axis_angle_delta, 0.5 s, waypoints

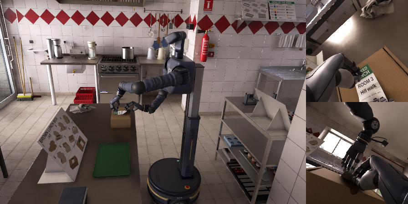R 469 18 979, 89 15 -44, 45 -9 89, 0, tips 16 44 123, 22 53 124, 4 54 125, -12 52 120, -27 53 109. L 552 22 988, -21 0 -98, -98 -2 21, 0, tips 14 -43 123, 21 -52 125, 4 -51 125, -13 -51 122, -28 -53 110. Base. Camera 461 1686 1740, -12 -92 -38, -99 11 3

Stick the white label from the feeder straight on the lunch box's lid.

right position: 0.0 0.0 0.0; rotation: 0.71 0.22 -0.67 0.1; thumb: 0.2 2.0 -0.9; index: -0.2 -1.5 -0.8; middle: 0.1 -0.7 -0.3; ring: 0.0 0.0 0.0; little: 0.0 0.0 0.0
left position: 0.0 0.0 -1.8; thumb: 0.0 -0.2 0.0; index: 0.0 0.2 0.0; middle: 0.0 0.0 0.0; ring: 0.0 0.0 0.0; little: 0.0 0.0 0.0
base: 0.0 0.0 0.0
